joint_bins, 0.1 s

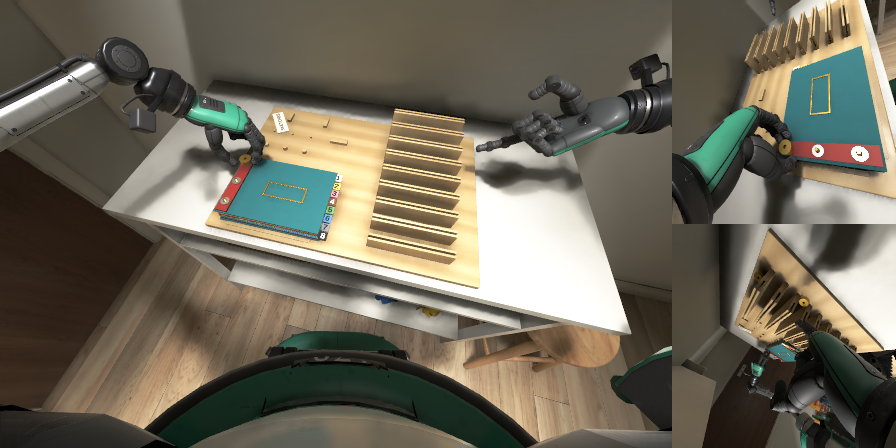R joints 25 65 -10 90 -48 79 -76, 498 -278 198, 19 95 26, 3 26 -97, 56, tips 17 21 106, 27 143 97, 6 40 64, -10 38 59, -21 38 54. L joints 69 62 -64 98 101 -64 -43, 502 210 68, -2 1 -100, -32 95 2, 29, tips 15 -25 124, 24 -68 126, 6 -69 126, -10 -41 60, -22 -41 55. Torso joints 233. Base. Head 1 52. Camera 131 2 446, 49 1 -87, 2 -100 0

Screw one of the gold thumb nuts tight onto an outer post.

128 128 128 128 128 128 128 147 128 128 128 128 128 128 128 128 128 128 128 128 128 128 128 132 135 120 143 100 140 182 76 128 128 128 128 128 128 128 128 128 128 128 129 129 129 130 128 128 128 128 128 128
